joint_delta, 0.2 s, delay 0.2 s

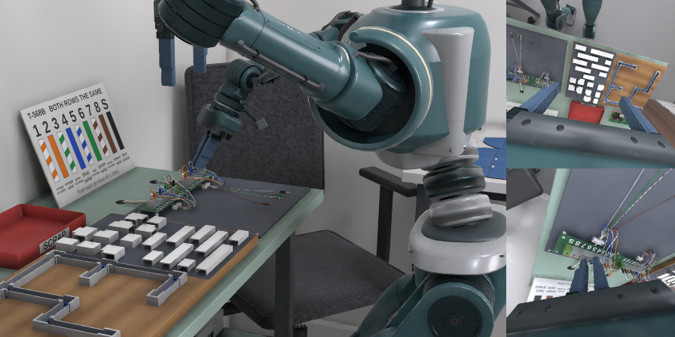R joints 86 55 -101 111 -106 50 -162, 494 -168 855, 36 33 -87, -68 73 0, 11. L joints 132 50 -98 113 -56 102 -116, 354 200 1126, 0 0 -100, 0 100 0, 110. Torso joints 347. Base. Camera -212 1418 1376, 33 -90 -29, -94 -35 1

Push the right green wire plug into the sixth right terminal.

R565439490484585665583500 L498501499502498498501500 T502 B500500500
